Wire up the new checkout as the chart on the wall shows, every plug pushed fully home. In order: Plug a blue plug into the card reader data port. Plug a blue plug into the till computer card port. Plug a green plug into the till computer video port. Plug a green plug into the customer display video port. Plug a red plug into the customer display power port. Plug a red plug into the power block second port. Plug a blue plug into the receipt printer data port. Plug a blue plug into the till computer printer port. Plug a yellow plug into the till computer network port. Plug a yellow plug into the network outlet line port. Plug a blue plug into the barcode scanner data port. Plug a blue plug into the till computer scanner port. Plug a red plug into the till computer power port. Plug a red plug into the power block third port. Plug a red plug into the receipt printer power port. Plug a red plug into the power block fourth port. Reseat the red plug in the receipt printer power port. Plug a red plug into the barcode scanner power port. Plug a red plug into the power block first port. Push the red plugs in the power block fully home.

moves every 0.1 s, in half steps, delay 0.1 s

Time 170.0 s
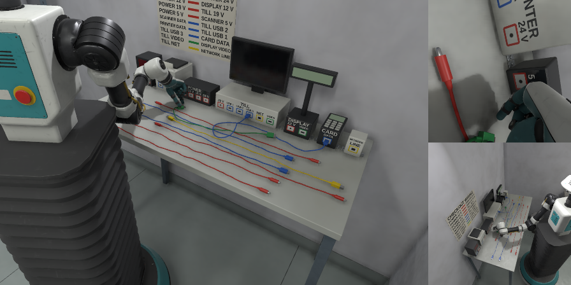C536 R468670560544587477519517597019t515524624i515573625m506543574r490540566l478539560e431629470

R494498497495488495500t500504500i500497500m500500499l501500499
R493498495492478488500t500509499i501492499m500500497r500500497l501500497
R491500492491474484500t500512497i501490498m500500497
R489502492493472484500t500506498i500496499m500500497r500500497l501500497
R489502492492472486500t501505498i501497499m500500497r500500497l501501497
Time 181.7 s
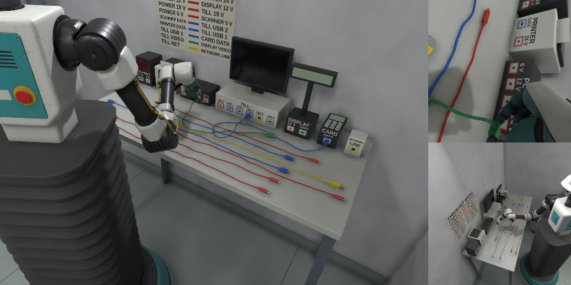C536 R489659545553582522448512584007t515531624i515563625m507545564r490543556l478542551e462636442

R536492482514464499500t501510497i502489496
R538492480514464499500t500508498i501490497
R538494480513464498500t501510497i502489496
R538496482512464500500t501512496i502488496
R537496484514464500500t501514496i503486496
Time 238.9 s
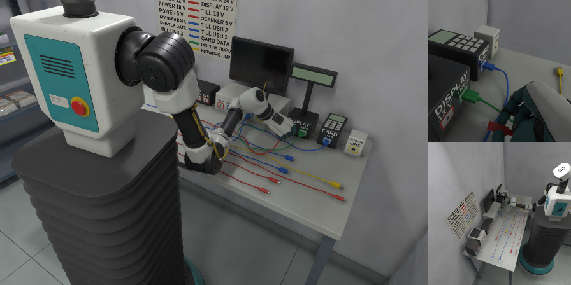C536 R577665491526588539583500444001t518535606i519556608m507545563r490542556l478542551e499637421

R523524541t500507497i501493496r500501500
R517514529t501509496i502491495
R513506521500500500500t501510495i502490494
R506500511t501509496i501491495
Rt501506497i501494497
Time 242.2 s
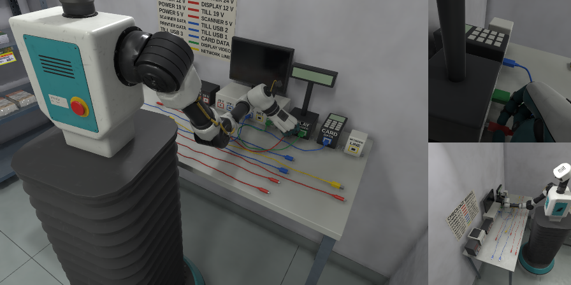C536 R585671503526591532577500436000t517535606i519555608m507545563r490543556l478542551e505627439

R506494511
R504500511
R504502511
R504502511
R505496509
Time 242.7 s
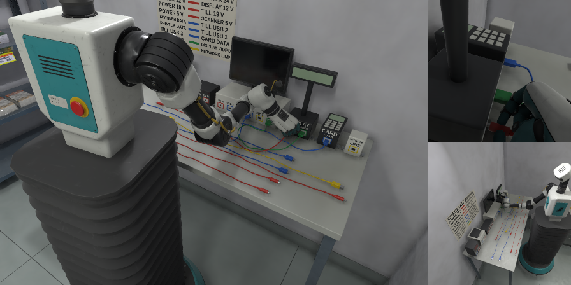C536 R585671503527591532577500436000t516535606i519555608m507545563r490543556l478542551e505627440

R504490511
R504488511
R504488511
R506492511
R506498513
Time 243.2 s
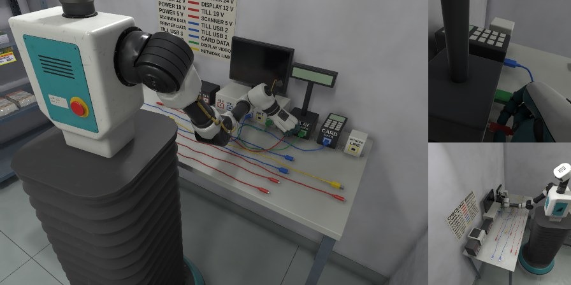C536 R585671503526591532577500436000t516535606i519555608m507545563r490543556l478542551e505627440

R504502511
R503500509
R503498509
R505492509
hold
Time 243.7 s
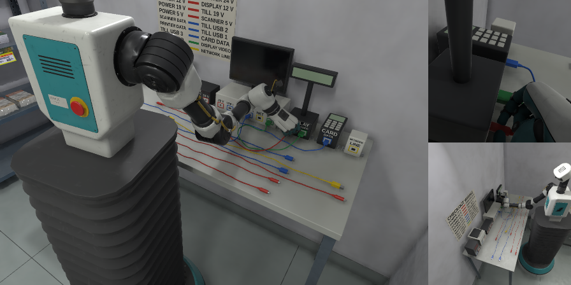C536 R586671504527591532577500436000t516535606i519555608m507545563r490543556l478542551e505626441

hold
R504496511
hold
hold
R500496502
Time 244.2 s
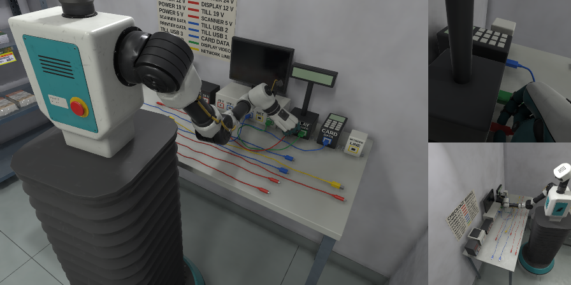C536 R586671504526591532577500436000t516535606i519555608m507545563r490543556l478542551e505626441

R496496497t505514493i503487492
R497496495t502505498i501495498
R496496497t499499500i500501500
Rt499497500i500503500
Rt499495500i499505500
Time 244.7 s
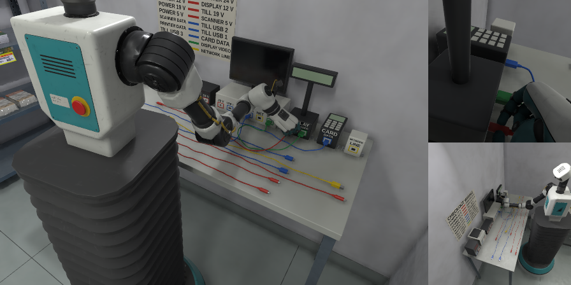C536 R586671504527591533577500437002t516534606i519557608m507545563r490543556l478542551e505627440

Rt500493500i499509500m500499505r500500503l500499504
Rt501497500i499507500m500498507r500499504l500499503
Rt501500500m500499507r500498507l501498506
Rt501502500m499500506l500499503
Rr500501503l500500503
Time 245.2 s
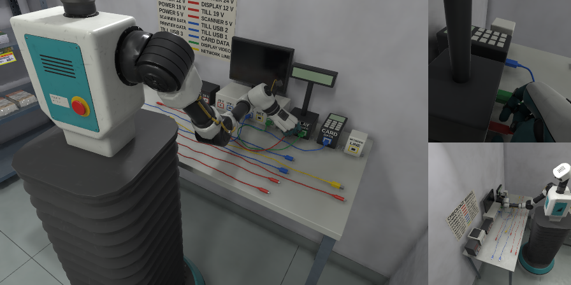C536 R585671504527591533577500437010t517529606i518564607m507543570r490541562l478540556e505627440

R499494496m500501503r500500502l500500502
R495478491r500500502
R492458486502498500500t500498500i499504500
R488452478502488498500r500499501l501500501
R485458469502478500500i500501500
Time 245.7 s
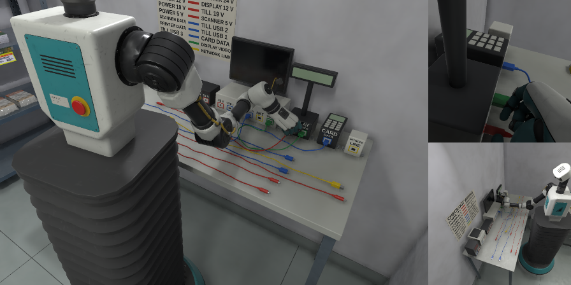C536 R585667503526591533577500437011t517529606i517566608m506544574r490541565l478539558e504628438

R488470467500468500500
R493478472500462500500i500499500
R494486475502460500500
R496484475502460500500
R496484475502460498500
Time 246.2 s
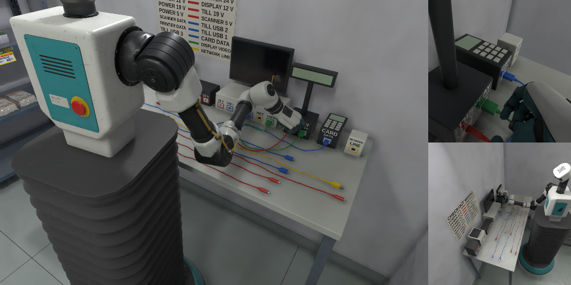C536 R582661496516590540592501460013t517527606i517567608m506544574r490540566l479539559e506634422

R496486475502458498500
R494490477502460500500
R494490477502460500500
R496492477502460500500
R496494475502460500500
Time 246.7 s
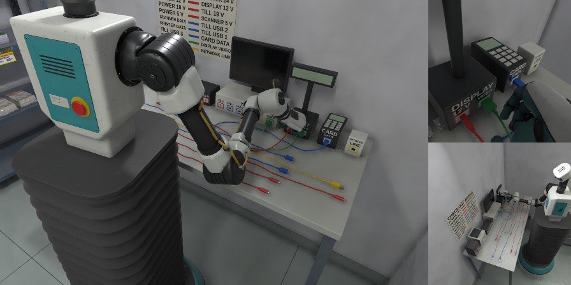C536 R581658489500590545600501499013t517527606i517567608m506544574r490540566l479539559e515633399

R496496477502460500500
R496500477502460500500
R496502477500458500500
R496504477500460500500
R496506477502460500500
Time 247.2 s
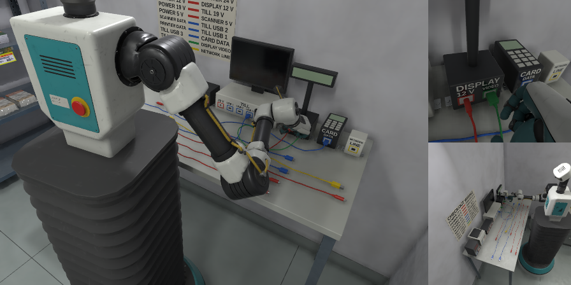C536 R580659484486589543595501530013t517527606i517567608m506544574r490540566l479539559e525626384

R496508479502460500500
R498508479502460500500
R498506479502460500500
R496506477502460500500
R496506479502462500500
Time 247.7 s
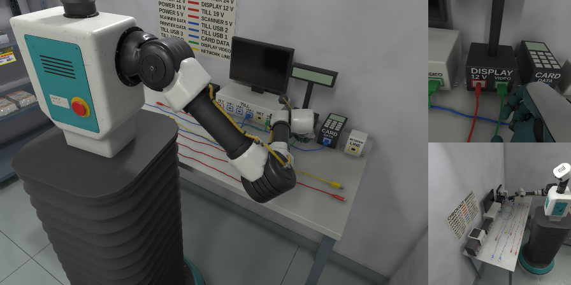C536 R578661477470589535576500565013t517527606i517567608m506544574r490540566l479539559e537610372

R496504487500476500500
hold
hold
hold
hold
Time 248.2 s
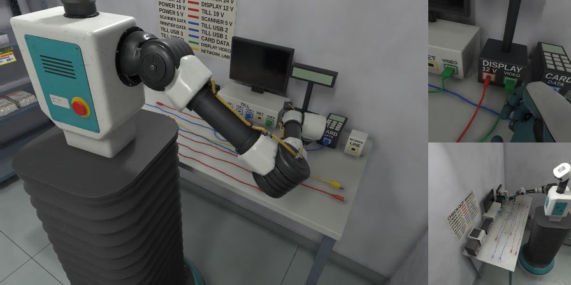C536 R578662475465589531566500575013t517527606i517567608m506544574r490540566l479539559e539606371

hold
R498498502
hold
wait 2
B501504501
B502511502
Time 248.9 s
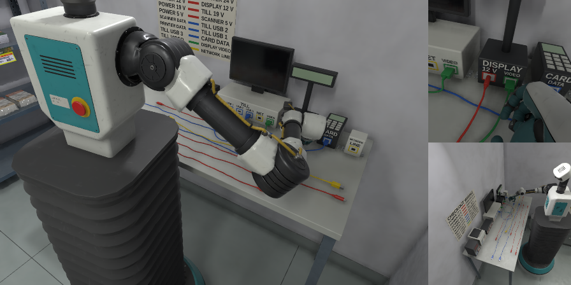C536 R578662475465588531566500575013t517527606i517567608m506544574r490540566l479539559e539607372

B503519504
B503528505
B504535507
B506542508
B507549510
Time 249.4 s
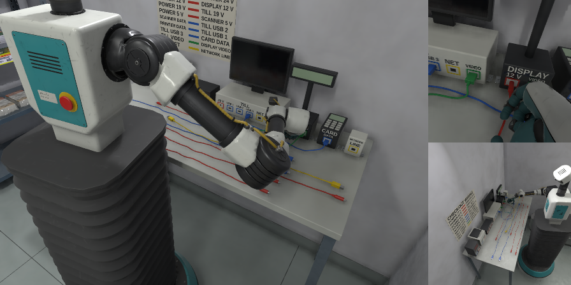C536 R562662486465588530565500576013t517527606i517567608m506544574r490540566l479539559e526607382

B507555511
B508560512
B509564512
B509567513
R498498502 B509570514
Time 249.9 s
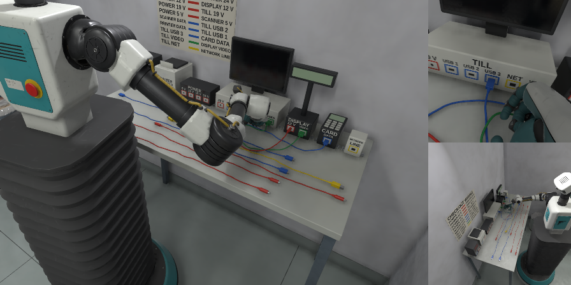C536 R535662505463588529562500579013t517527606i517567608m506544574r490540566l479539559e505607398

B509572514
B509573514
B509572514
B509571514
B509568514
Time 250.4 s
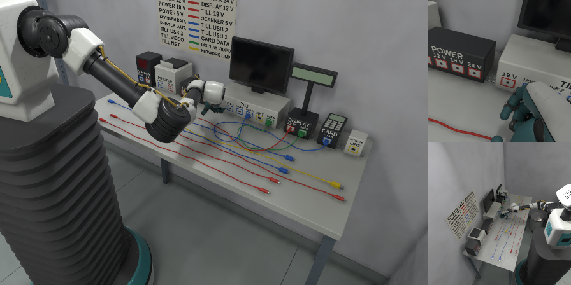C536 R492662532462589527557500582013t517527606i517567608m506544574r490540566l479539559e466607425

B509565513
B508561512
B507556511
B506550510
B506544508
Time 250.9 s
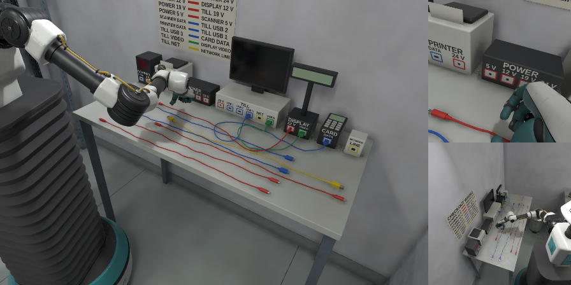C536 R462662549461589525554500584013t517527606i517567608m506544574r490540566l479539559e443607439

B505538507
B504530506
B503522505
B502514503
B501506501
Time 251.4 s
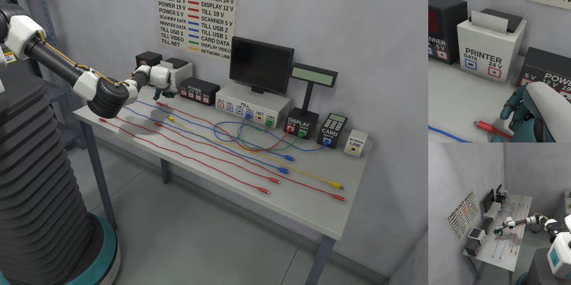C536 R444662558460589524552500586013t517527606i517567608m506544574r490540566l479539559e424607449

hold
hold
hold
hold
hold
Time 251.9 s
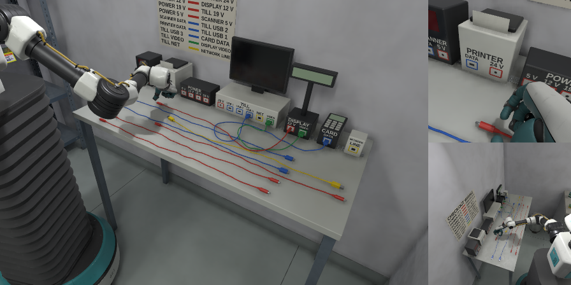C536 R444663558460588524552500586013t517527606i517567608m506544574r490540566l479539559e424607449

hold
hold
hold
hold
hold
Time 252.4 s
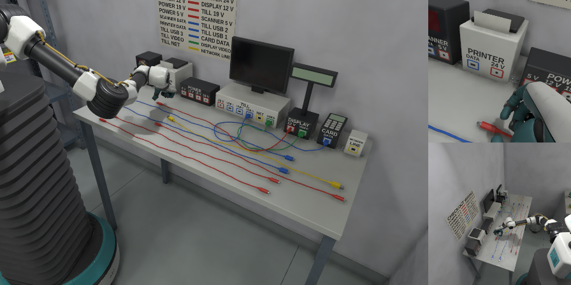C536 R444663558460588524552500586013t517527606i517567608m506544574r490540566l479539559e424607449

R497526518
R496552534500502500500
R494558535
R493542525
R494530513
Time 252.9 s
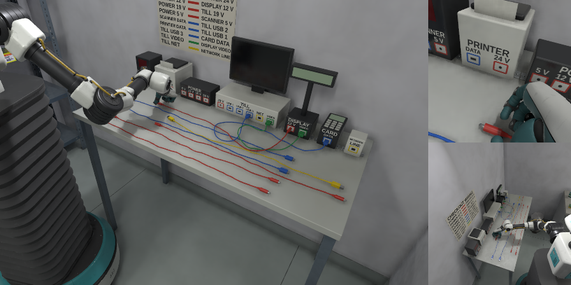C536 R443673564460588525552500585013t517527606i517567608m506544574r490540566l479539559e415619459

R493522507t500505500i500495500
R496514501
R498506502i501495500
R498502500i501495500
Rt500501500i500495500
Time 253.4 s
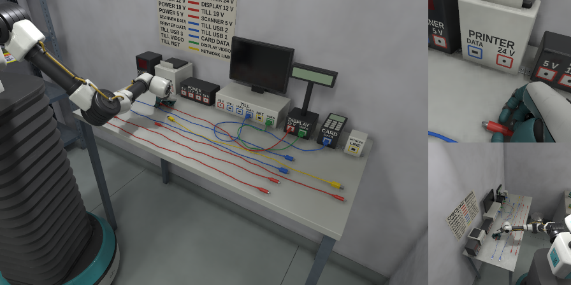C536 R443677565460588525552500585006t517532606i518562608m506544574r490540566l479539559e413622461

Rt500502500i500495500
Rt500503500i501495500
Rt500502500i500499500
Rt500505498i501495497m500500499r500500499
Rt501510495i502490494m500500497r500500497l500500497
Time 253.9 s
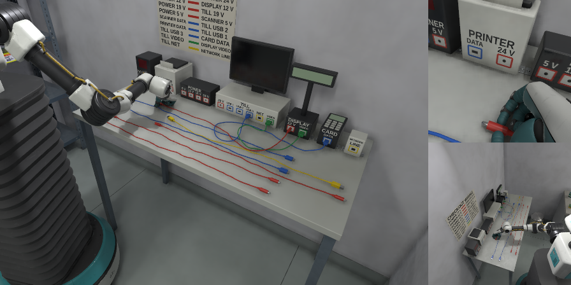C536 R443677565460588525552500585002t518534607i519557608m507544574r490540566l479539559e413622461

Rt502514492i503486491
Rt501510495i502490495m500500497r500500497
Rt501506497i501493497m500500497r500500497l501501498
Rm500500497l501501498
Rt500506497m500500497r500500497l501501498
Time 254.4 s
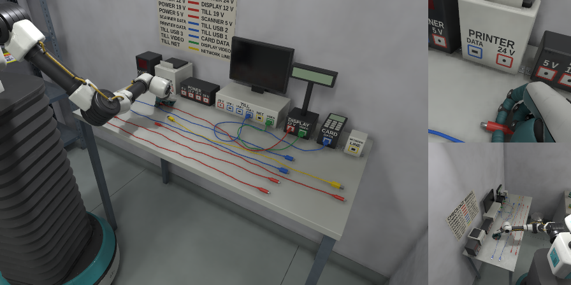C536 R443677565460588525552500585000t518535606i520556608m507544569r490540561l479540555e413622461

Rm500500497l500500498
R498486500m500500497r500501497l500500498
R498464500500502500500
R502450498500510500500m500500497r500501498l500501498
R507454495500522500500
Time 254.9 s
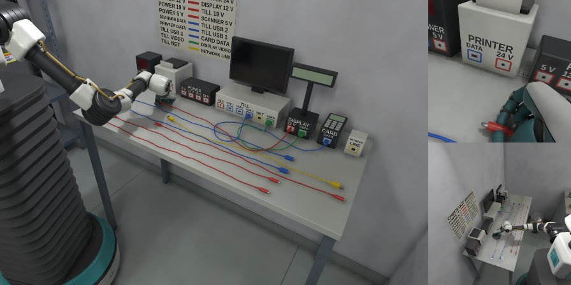C536 R443673565461588525553500585000t517534606i519556608m507544565r490541558l479541552e414621460

R511464494500532500500
R513472494500538500500m500501499r500502499
R515478497500540500500
R515482497500540500500t501508496i501492495
R515480497500538500500t501510496i501490495
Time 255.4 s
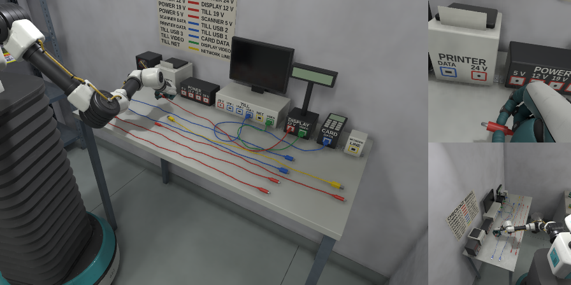C536 R447665564471588536578500562001t517534606i519556608m507545562r490543556l478542551e413620455

R513480494502540500500t501508496i501492495
R515480495502540500500t501507497i502493496r499501499
R515482495500540500500
R515482497500540500500i501493496
R515486497500538500500
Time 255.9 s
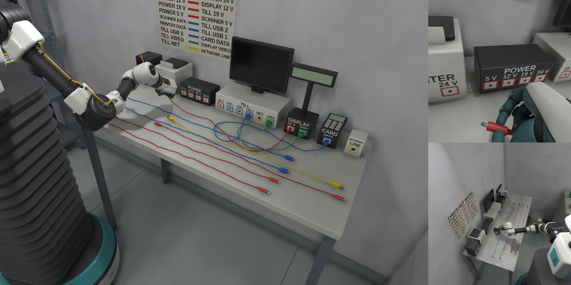C536 R452661562483588544594500535001t517534606i520555608m507545562r490543556l478542551e410623455

R515490497500538500500
R515492497498538498500
R515494497498540498500
R515496497500540500500
R517500495500540500500t501509495i502491495
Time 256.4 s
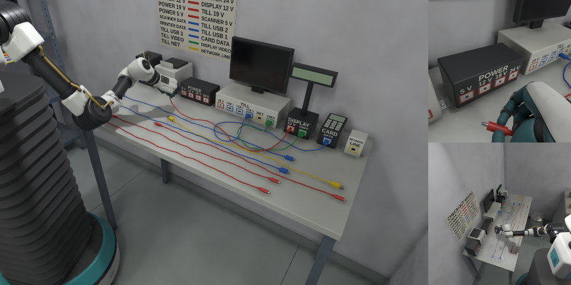C536 R457659562500588547600500501001t517534606i519555608m507545562r490543556l478542551e404629462

R517504495500538500500t501508496i502492496
R519506497500538500500t500507497i501493497
R519506497500540500500i501493496
R519508497498540500500t501507497
R519508497498540498500
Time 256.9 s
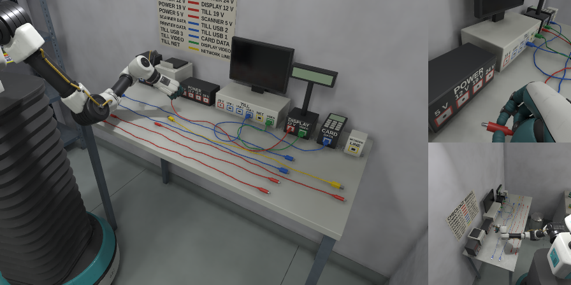C536 R463661560515588545594501467001t517534606i519555608m507545562r490543556l478542551e398632473

R519508497500540498500
R517506497500538500500
R513504496500530500500
R507500497500516500500
hold
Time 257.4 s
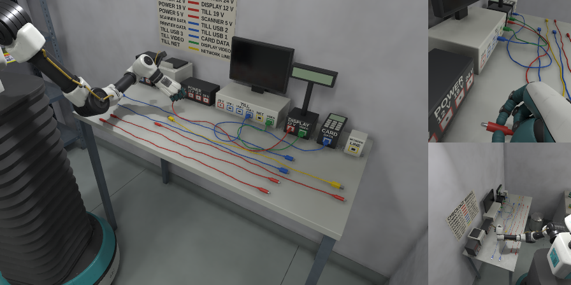C536 R468664559528588538580500440001t517534607i520555608m507545562r490543556l478542551e395631486

hold
hold
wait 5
R511510518498500500500
R526522537498500502500
R528526546
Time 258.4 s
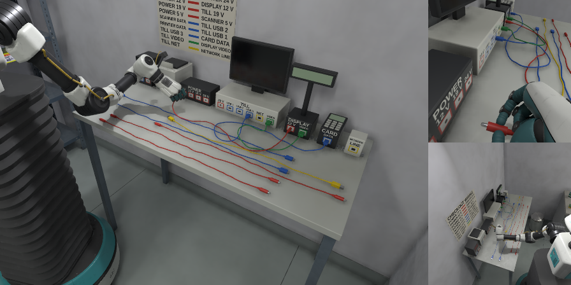C536 R470665562528588537579500439001t517534607i520555608m507545562r490543556l478542551e395629492

R525522541500500502500t501509495i500492495
R517514531t501510495i501491495
R513506521t501511494i502489494
R505500509t501510495i502491494
Rt501507497i500493496
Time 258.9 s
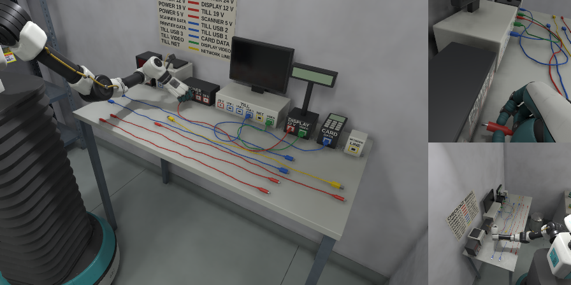C536 R475671570527589536579501439001t517534606i520555609m507545562r490543556l478542551e395625501

hold
R498496500
R498496500
hold
hold
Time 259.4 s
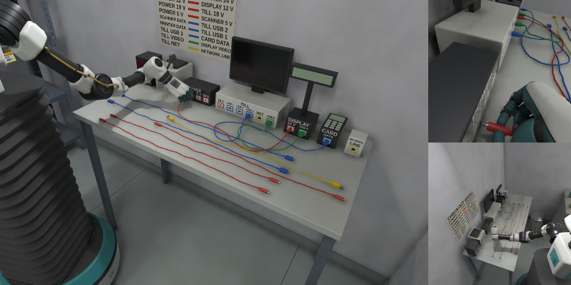C536 R476671570527589537579501439001t517534607i519555608m507545562r490543556l478542551e395624502

R500496500498498502500
R502494502498496502500
R503494505498496502500
R501496504
R501494506
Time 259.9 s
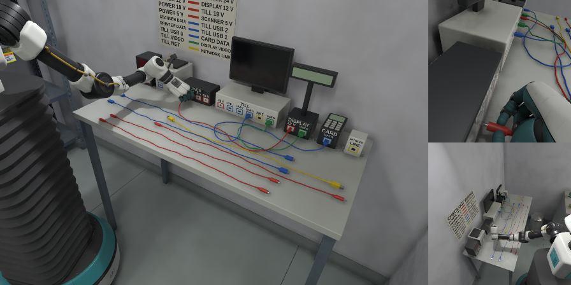C536 R476671571525590536581501441001t517534607i519555608m507545562r490543556l478542551e396623504

R501494506
hold
R500496502t502509495i502492495
Rt502510495i502491495
Rt502511494i502489494
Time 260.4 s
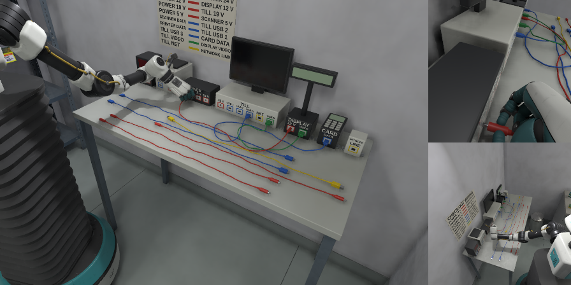C536 R477671572525590536581501441001t517534606i519555608m507545562r490543556l478542551e396622505

Rt502513493i502488492
R500496502500502500500t503518489i503483488
R500496502498504502500t503519489
R499494504498506502500i504482488
R501494506500506500500
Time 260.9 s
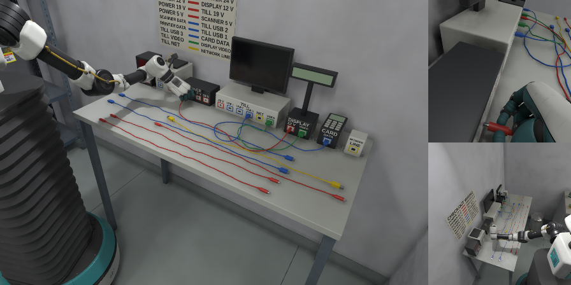C536 R477671572525590534580501440000t516535606i519555608m507545562r490543556l478542551e396622506

R503494509
R505492509500502500500
R504490511
hold
R502496511
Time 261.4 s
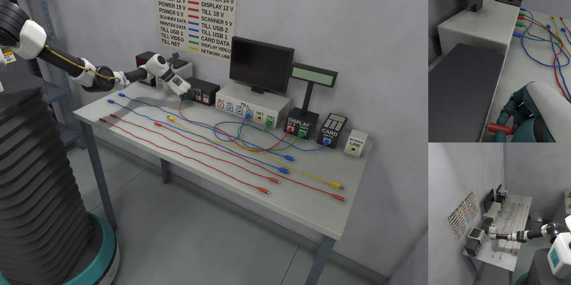C536 R477670573526591533578501437000t515535606i519555609m507545562r490543556l478542551e396619509

R502502511
R502504511
R502502511
R502496511
R502490511
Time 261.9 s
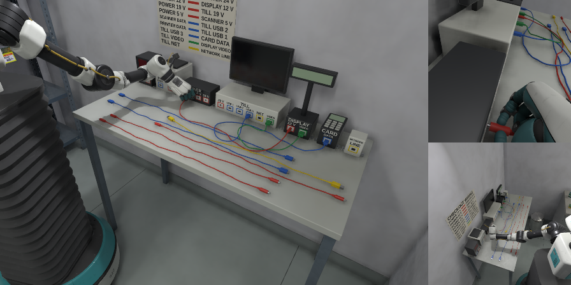C536 R477671573526591533578501437000t515535606i519555608m507545562r490543556l478542551e396619510

R502486511
R502486511t506519489i504482487
R502490511
R502498511
R500502510
